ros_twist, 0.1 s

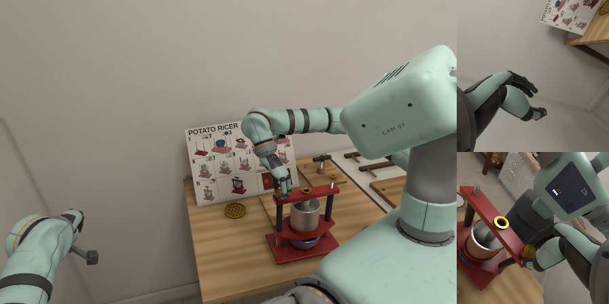R 404 -66 229, -2 -3 -100, -98 18 1, 22, tips 12 21 104, 18 56 106, 3 55 105. L 521 442 271, 40 17 -90, -84 47 -28, 34, tips 12 -16 104, 18 -63 105, 4 -63 105. Base. Camera -83 376 745, 75 -44 -50, -54 -84 -7

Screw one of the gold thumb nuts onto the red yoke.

right_twist: {linear: {x: 0.003, y: 0.011, z: 0.000}, angular: {x: 0.00, y: 0.00, z: -1.40}}
right_gripper: {position: 0.007}
right_thumb: {thumb_x: 0.000, thumb_y: 0.000, thumb_z: 0.000}
right_index: {index_x: 0.000, index_y: 0.000, index_z: 0.000}
right_middle: {middle_x: 0.000, middle_y: 0.000, middle_z: 0.000}
left_twist: {linear: {x: 0.000, y: 0.000, z: 0.000}, angular: {x: 0.00, y: 0.00, z: 0.00}}
left_gripper: {position: 0.034}
left_thumb: {thumb_x: 0.000, thumb_y: 0.000, thumb_z: 0.000}
left_index: {index_x: 0.000, index_y: 0.000, index_z: 0.000}
left_middle: {middle_x: 0.000, middle_y: 0.000, middle_z: 0.000}
cmd_vel: {linear: {x: 0.000, y: 0.000}, angular: {z: 0.00}}
